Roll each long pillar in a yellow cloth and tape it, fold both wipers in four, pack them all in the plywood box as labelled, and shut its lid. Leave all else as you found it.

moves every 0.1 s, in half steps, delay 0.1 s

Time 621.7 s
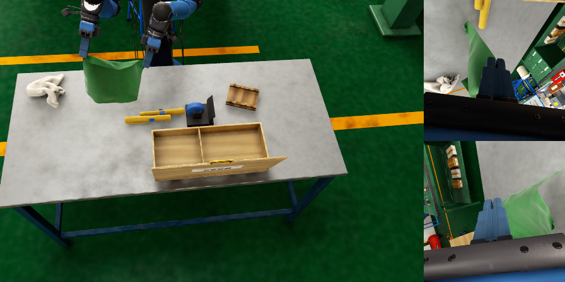C561 R396773489479574436486563577002e407789580 L454794500472581449515451414002e498786592

R484528500508492489500 L498488496500492484500
R484532500508490489500 L497488499500492484500
R484536500509490488500 L496486500499490485500
R484540500509492488500 L495488498500490487500
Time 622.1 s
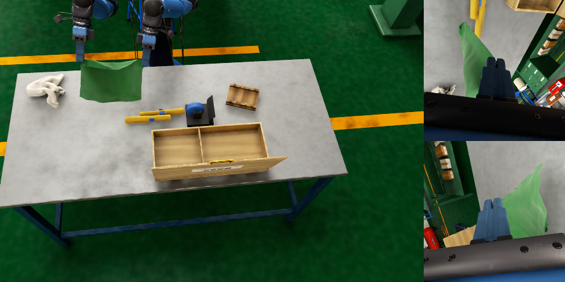C561 R393780488490579439486559579002e404789581 L453792499486584448514449415002e494784589

R486542499509492488500 L495490498501492486500
R487544498508492489500 L495490498500492484500
R488548499508492489500 L495492498500490484500
R489548501509492488500 L496494500501490486500
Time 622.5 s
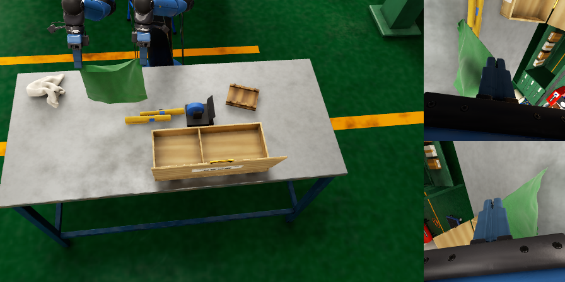C561 R390789488501583445486555582002e402790582 L452789499499585447514448416002e489781586

R491538500507492492500 L496494500501494488500
R496528500504494495500 L496496500500496491500
R498516501503498496500
hold
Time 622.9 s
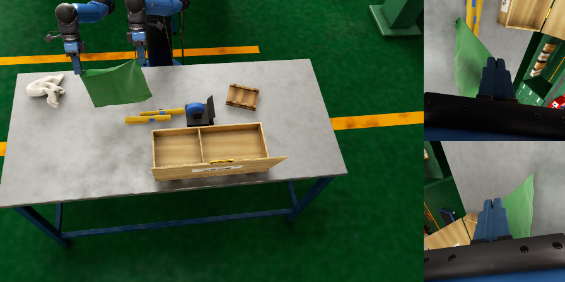C561 R388798488509585449485552584002e401790583 L451789499509585448514447416002e486780585

R501498502 L503498501
hold
hold
hold
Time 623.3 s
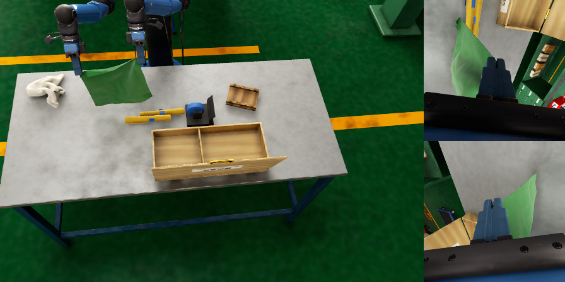C561 R388797488509585449486552584002e401790583 L451788499509585448514447416002e486780585

hold
hold
hold
hold
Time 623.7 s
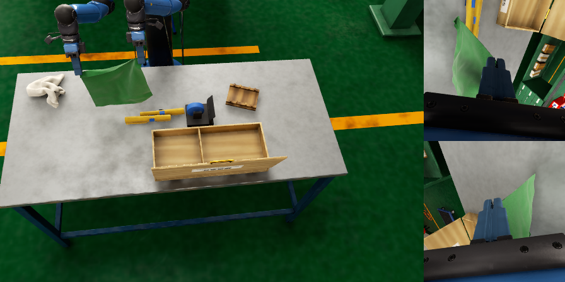C561 R388798488509585449486552584002e401790583 L451788499509585448514447416002e486780585

hold
hold
hold
hold
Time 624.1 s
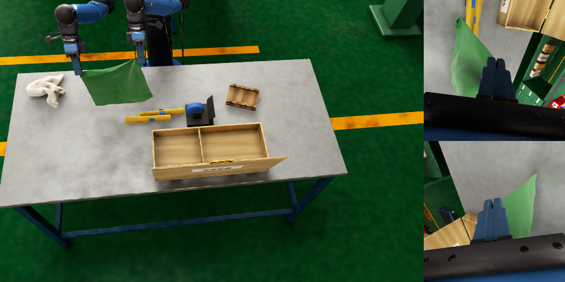C561 R388797488509585449486552584002e401790583 L451788499509585448514447416002e486780585

hold
hold
hold
hold
R499500498 L500502500
